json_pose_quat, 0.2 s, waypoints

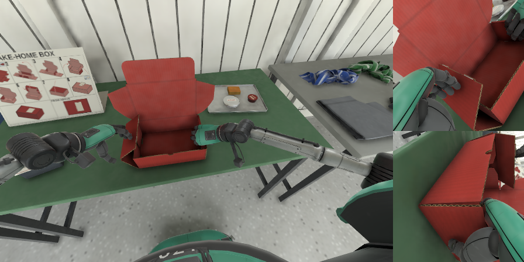R 491 -124 31, 60 -2 -80, 4 100 1, 4, tips 18 40 123, 20 59 124, 5 60 123, -13 60 121, -27 61 110. L 441 172 123, 11 -17 -98, -85 50 -18, 74, tips 15 -3 124, 21 -93 125, 4 -91 125, -13 -91 122, -27 -92 108. Base. Head -11 46. Camera 112 -16 559, 62 -14 -77, -20 -98 2
{"right": {"position": [0.491, -0.124, 0.031], "rotation": [0.317, 0.020, 0.948, -0.003], "gripper": 0.004, "thumb": [0.018, 0.040, 0.123], "index": [0.020, 0.059, 0.124], "middle": [0.005, 0.060, 0.123], "ring": [-0.013, 0.060, 0.121], "little": [-0.027, 0.061, 0.110]}, "left": {"position": [0.441, 0.172, 0.123], "rotation": [0.006, -0.491, 0.865, -0.102], "gripper": 0.074, "thumb": [0.015, -0.003, 0.124], "index": [0.021, -0.093, 0.125], "middle": [0.004, -0.091, 0.125], "ring": [-0.013, -0.091, 0.122], "little": [-0.027, -0.092, 0.108]}, "base": [0.000, 0.000, 0.000], "head": [-0.199, 0.800]}

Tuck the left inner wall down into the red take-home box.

{"right": {"position": [0.491, -0.124, 0.029], "rotation": [0.318, 0.021, 0.948, -0.001], "gripper": 0.000, "thumb": [0.021, 0.065, 0.111], "index": [0.020, 0.046, 0.119], "middle": [0.005, 0.057, 0.122], "ring": [-0.013, 0.056, 0.120]}, "left": {"position": [0.449, 0.190, 0.120], "rotation": [-0.010, -0.405, 0.907, -0.115], "index": [0.021, -0.092, 0.126], "ring": [-0.013, -0.092, 0.122]}}
